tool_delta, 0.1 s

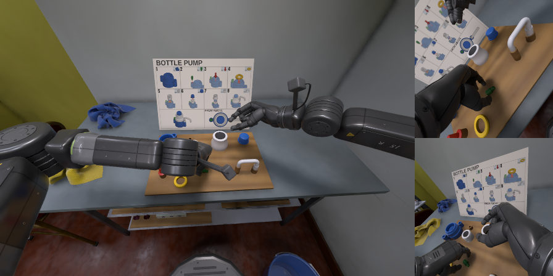R 85 298 360, -82 57 -4, -5 0 100, 13, tips 15 27 125, 15 66 126, 7 44 75, -10 40 66, -21 39 60. L -16 429 279, -6 100 4, -34 2 -94, 18, tips 15 -24 124, 15 -70 126, 7 -45 70, -10 -41 63, -22 -40 56. Base. Head -3 37. Camera 463, 0 71 70, 100 -1 0

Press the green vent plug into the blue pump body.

R500500500500500500499t500500500i500500500m500500500r500500499l500500500 L497499497501536494500t500500500i500500500m499500502r500500502l500500502 B500500500 E499500
